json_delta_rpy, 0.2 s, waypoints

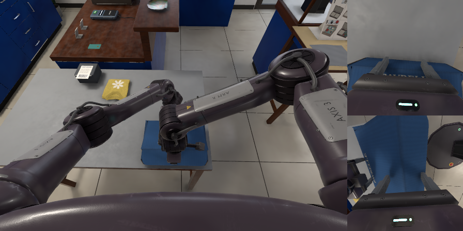R 366 -3 148, 21 0 -98, -98 1 -21, 86. L 563 2 65, 17 -1 -98, -2 -100 0, 90. Base. Head 0 57. Camera 127 0 791, 54 0 -84, 0 -100 0

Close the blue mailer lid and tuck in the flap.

{"right": {"position": {"x": 2.8, "y": 0.0, "z": -3.7}, "rotation": {"roll": 0.0, "pitch": -1.4, "yaw": 0.0}}, "left": {"position": {"x": 0.0, "y": -0.1, "z": -0.3}, "rotation": {"roll": 0.0, "pitch": 0.1, "yaw": 0.1}}, "base": {"forward": -0.2, "left": -0.1, "turn_left": 0.0}}
